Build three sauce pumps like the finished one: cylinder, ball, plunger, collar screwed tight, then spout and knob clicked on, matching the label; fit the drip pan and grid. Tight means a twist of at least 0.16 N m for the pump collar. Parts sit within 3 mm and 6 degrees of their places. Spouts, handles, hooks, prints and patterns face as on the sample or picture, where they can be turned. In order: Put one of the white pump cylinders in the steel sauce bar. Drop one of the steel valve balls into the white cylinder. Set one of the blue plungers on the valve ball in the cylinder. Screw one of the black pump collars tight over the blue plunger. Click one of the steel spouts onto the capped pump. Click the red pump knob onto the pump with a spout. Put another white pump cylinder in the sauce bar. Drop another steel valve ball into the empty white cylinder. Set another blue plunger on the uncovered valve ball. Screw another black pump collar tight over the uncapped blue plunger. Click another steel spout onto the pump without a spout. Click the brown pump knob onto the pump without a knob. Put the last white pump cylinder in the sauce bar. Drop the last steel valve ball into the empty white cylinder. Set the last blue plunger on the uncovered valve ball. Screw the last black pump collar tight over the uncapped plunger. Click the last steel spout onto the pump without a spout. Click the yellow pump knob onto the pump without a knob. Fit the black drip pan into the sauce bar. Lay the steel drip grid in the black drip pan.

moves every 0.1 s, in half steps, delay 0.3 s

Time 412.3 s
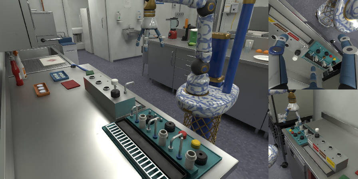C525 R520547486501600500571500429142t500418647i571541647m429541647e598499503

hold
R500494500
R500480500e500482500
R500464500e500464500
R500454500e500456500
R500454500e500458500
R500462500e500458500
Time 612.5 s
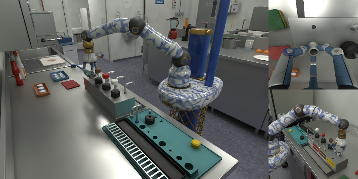C525 R428601520500600500508500400027t500479647i519511647m481511647e504521499

Rt500494500i506503500m494503500
Rt500494500i504503500
Ri503501500m496502500
hold
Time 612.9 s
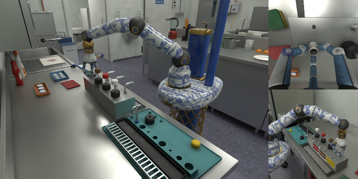C525 R427601520500600500508500400033t500477647i522513647m479513647e504521499

hold
hold
R500478500t500505500i495498500m505497500
R503454499
R509430493t500505500i495498500e517480496
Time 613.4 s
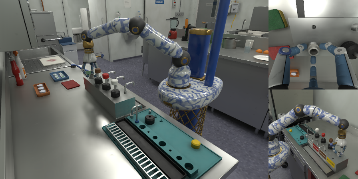C525 R427601520500600500508500400041t500472647i525514647m475515647e504521499

R519416486500496500500t500505500i495497500m505497500e525470491
R536418469500494500500t500503499i496498498m504497498e542454482
R554428457500494500500t500506498i492495497m508495497e557442475
R569448445501494498500t500501499i498499499m502499499e570440470
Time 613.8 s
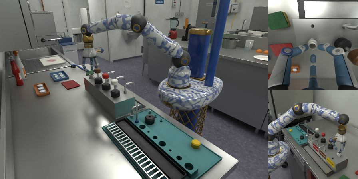C525 R429587519500600500509500400030t500478647i520512647m480512647e508517498

R576466438499492497500t500503499i496498499m505498499e578442473
R580480435499490497500t500498502i503501502m498502502e580446478
R580490433501490498500t500501500i499499500m501499500
R581500431501492498500t500498501i503501501m497501501
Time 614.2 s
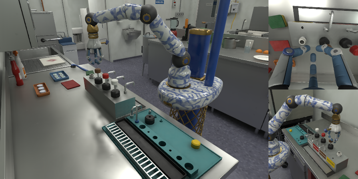C525 R443575508499600500514500401019t500481645i515509645m485509645e523504492

R581506431501492498500i502501501
R580512433499490497500
R580514433499490497500i501501501
R580516435501490498500
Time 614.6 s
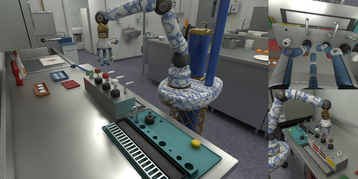C525 R461574494499600500520501402022t500480646i516509646m484509646e541494490

R580520435500490500500
R580522435498490499500
R580524435499490497500
R576528438501490498500
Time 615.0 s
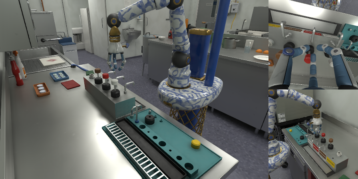C525 R478578480499600500527501404023t500480646i517510647m483510646e555489495

R574532437501490498500
R574534439498490499500
R573540441498492499500
R570546442499492497500
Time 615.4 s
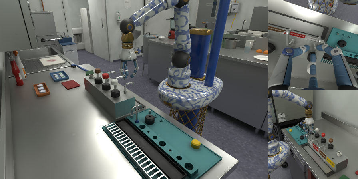C525 R495584466499600501535501406024t500480646i517510647m483510646e562487499

R568554443499492497500
R561564449500492500500
R554572457500492500500
R542582465498494499500
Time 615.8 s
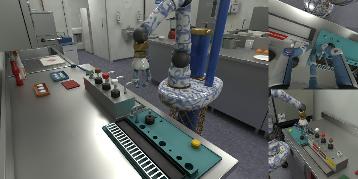C525 R511595453500600500540500409024t500480646i517510647m483510646e564487497

R529586475498496499500
R515570489e482516443
R505548498498498499500
R500524500
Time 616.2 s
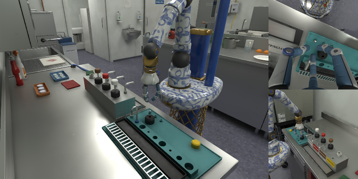C525 R521612445500600501545501410024t500480646i517510647m483510646e560490485

hold
hold
hold
hold
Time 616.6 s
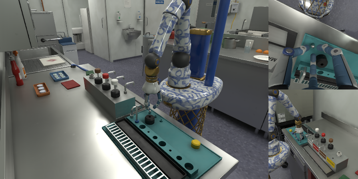C525 R521619445500600500545500411024t500480646i517510647m483510646e558491480

R498516499
R496530499
R498532499
R500524500
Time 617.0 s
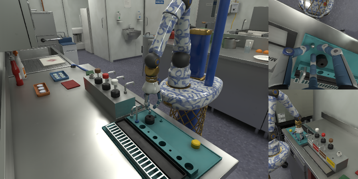C525 R521620445500600500545500411024t500480646i517510647m483510646e557492479

R499512502
R499504502
hold
Rt500502501i497498500m502499501
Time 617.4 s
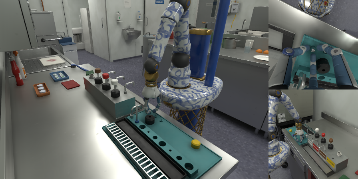C525 R521625445500600500545500411024t500480646i517510647m483510646e554494475

Rt500504501i495497500m504498501
Rt500505500m504498500
Rt500506500i495497500m505497500
Rt500506500i495497500m506497500
Rt500505500i495497500m505497500
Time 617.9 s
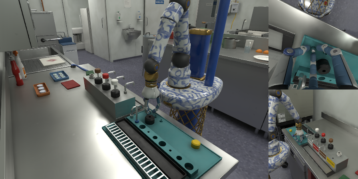C525 R521626445500600500545500411018t500482647i515508647m485509647e554494475

Rt500500499i499500499
Rt500505497i494497496m505497496
Rt500508496i490494494m509495494
hold
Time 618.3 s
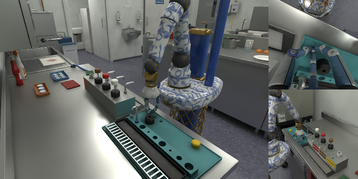C525 R521625445500600500545500411011t500487648i512507648m489507648e554494475

hold
hold
R500476500
R497446501
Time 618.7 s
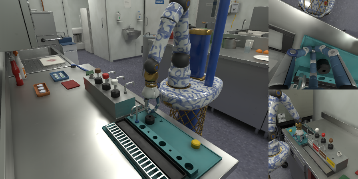C525 R521626445500600500545500411009t500487647i511507647m489506647e554494475

R490420509
R481404516t500508496m509495495
R467402528i489493494m510494494
R455406538t500509495i488492493m511493493
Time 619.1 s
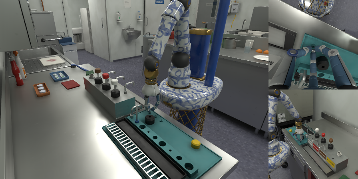C525 R520618445500600500545500411009t500487647i511507647m489506647e559490483

R443418546
R434430553
R427440559t500509496m511494494
R424448562
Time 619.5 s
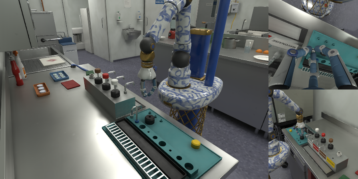C525 R512597452500600499545499411009t500487647i511506647m490506646e564487497

R422458566
R420464567
R417472568
R415476569
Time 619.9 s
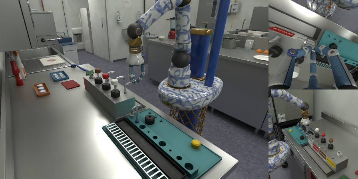C525 R497585464500600499545499411009t500487647i511506647m490506646e562487498

R416480570
R416484570
R414486571
R414488571
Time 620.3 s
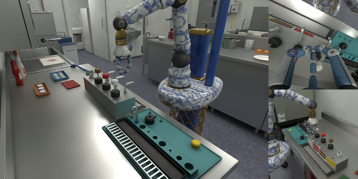C525 R478578479501600500545499411009t500487647i511506647m490506646e553489494

R416492570e425534488
R416496572
R414504571
R416512572499502502500
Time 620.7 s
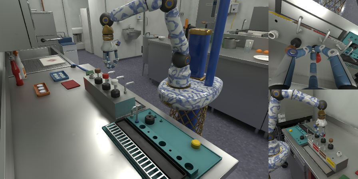C525 R460576495501600500546499411009t500487647i511506647m490506646e537496490

R419522569
R423536564
R434560553
R450578538
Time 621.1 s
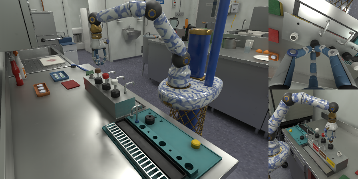C525 R441577510501600500545499411009t500487647i511506647m490506646e518507494

R472570521
R489552506
R498528499
R501510498501500503500t500507497i491494495m507496496
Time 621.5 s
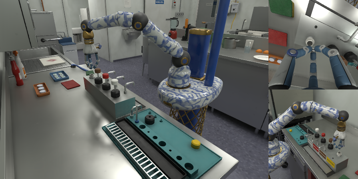C525 R429591520501600500546499411009t500487647i511506647m490506646e506519500

R501500498
hold
hold
hold
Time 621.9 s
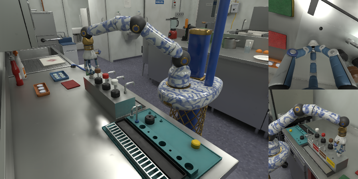C525 R428596521500600500546500411009t500487647i511506647m490506646e506519500

R501502498
R500504496
hold
hold
hold
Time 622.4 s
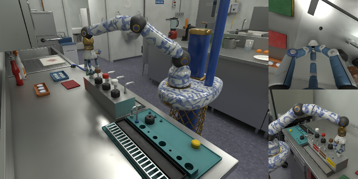C525 R428596520500600500545500411009t500487647i511506647m489506647e506519499

Rt500505497i493495496m505496497
Rt500502499i498498499m502499499
Rt500499500i501500500m499500500
Rt500499500i501501500m499501500
Rt500498500i502501500m498501500
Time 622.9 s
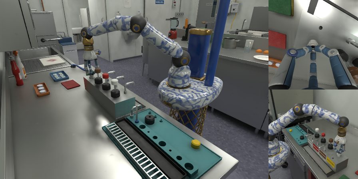C525 R428597520500600500545500411009t500487647i511506647m489506647e506519499

Rt500498500i502501500m498501500
Rt500496500i503502500m497502500
Rt500497500
hold
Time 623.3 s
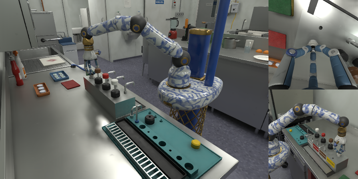C525 R428597520500600500545500411014t500485647i513507647m487507647e506519499

hold
hold
hold
R502478501t500498500i501501500m498501500e502498494
R503454497
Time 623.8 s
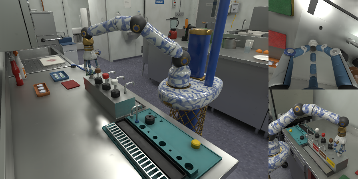C525 R428597520500600500545500411020t500482647i516509647m485509647e506519499

R514434482500502500500
R525424465500504500500
R542434443500506500500
R553452426501508498500
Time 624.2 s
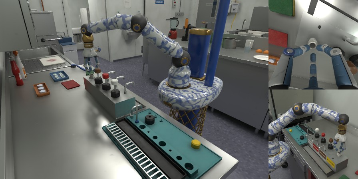C525 R429588518500600500545500411023t500480647i517510647m483509647e508517498

R558468418501508498500
R562480415499508497500
R564488414499508497500e563462465
R564494414499508497500e562468469
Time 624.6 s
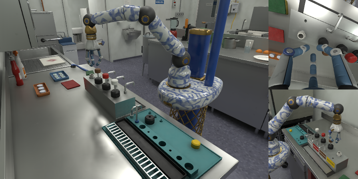C525 R440577504499600500540501408023t500480647i517510647m483510647e520506491

R561496410501510498500
R562496413501510498500
R562498415499510497500
R562498415498510499500
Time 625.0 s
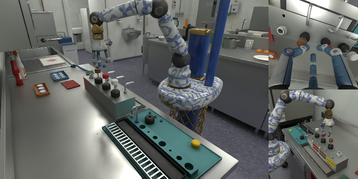C525 R454575485499600500533501406023t500480647i517510647m483510647e534498485

R562498413500510500500
R562496413501510498500
R562496413499510497500
R562498415499510497500
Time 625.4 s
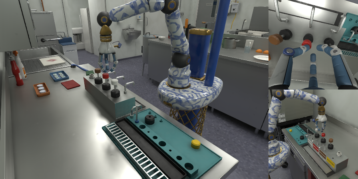C525 R467574467499600500526501403023t500480647i517510647m483510647e546493483

R562502415499510497500e530496484
R560504414500510500500
R562510415500510500500
R561518417498508499500
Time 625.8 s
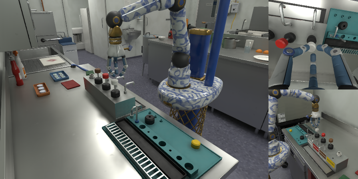C525 R481574448500600500518500402023t500480647i517510647m483510647e553492482

R558530418498508499500
R554542423499508497500
R545560436499506497500
R534572453500504500500
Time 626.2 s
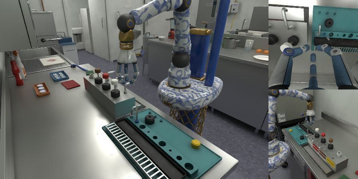C525 R495578430499600500512500401023t500480647i517510647m483510647e558492477

R519566473500504500500
R508548490
R502524501
R499506502
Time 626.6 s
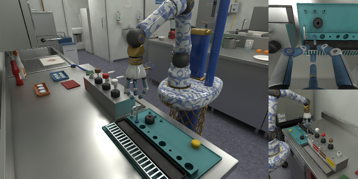C525 R503592419500600501508501400023t500480647i517510647m483510647e558496469

hold
hold
hold
R498518499
R499536497t500503500i498498500m502499500
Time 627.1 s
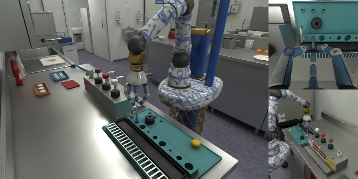C525 R503595419500600500507500400023t500480647i517510647m483510647e557496468

R499546497t500504499i495497498m505498498e496514477
R500546500t500503500i498499500m502499500
R500538500i499500500
R500528500
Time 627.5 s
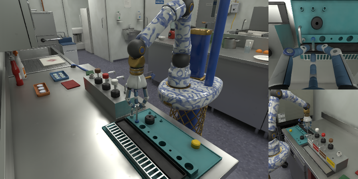C525 R502602419500600501507500400020t500482647i515509647m484509647e556498465

hold
hold
R499500502
Rt500506500i495497500m505497500
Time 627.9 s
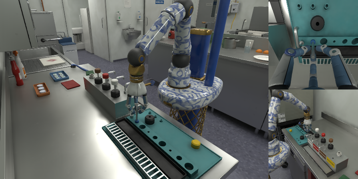C525 R502608418500600500507500400018t500483647i514509647m485509647e555500462

hold
Rt500506500i495497500m505497500
Rt500506499i495496499m505497499
Rt500501499i499499499m505497499
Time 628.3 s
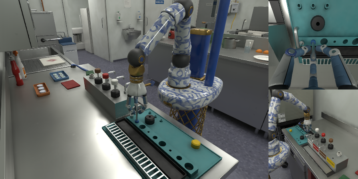C525 R502608419500600500507500400011t500487647i512507647m488507647e555500462

Rt500504498i495497497m505497497
Rt500507496i490494494m509495494
Rt500511495i486492492m512493493
Rt500508496i489494494m509495495
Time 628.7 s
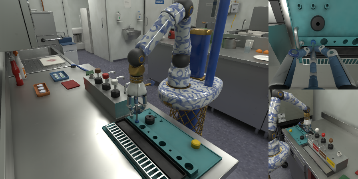C525 R502608419500600500507500400007t500489647i510506647m490506647e555500462

Rm509495495
hold
hold
R500478500
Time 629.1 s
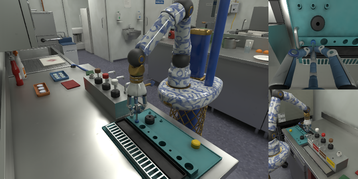C525 R502608419500600500507500400005t500490647i509506647m491505647e555500462

R500454500t500508496i489494494m510494494
R497432507
R493418517t500509495i488493493m511493493
R488414536t500510495i487492492m512493493
R482420557500500500500t500511494i486492491m513492492
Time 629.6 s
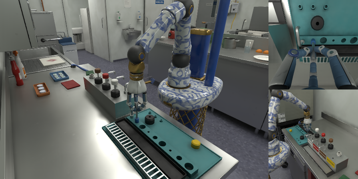C525 R502602419500600500507500400005t500490647i509506647m491505647e556497466

R473428573
R468440582
R464450585
R461456588
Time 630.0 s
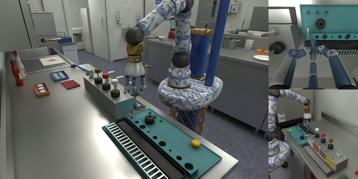C525 R499584428500600500507500400004t500490646i509506647m491505646e559492479

R458462589
R454468589
R450472590
R448474589
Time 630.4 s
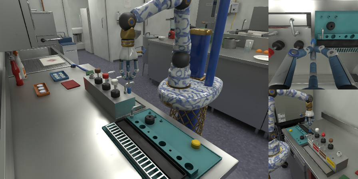C525 R491573447500600499507499400004t500490646i509506647m491505646e559489488

R446478588
R442478587e474508490
R441478584
R438478581
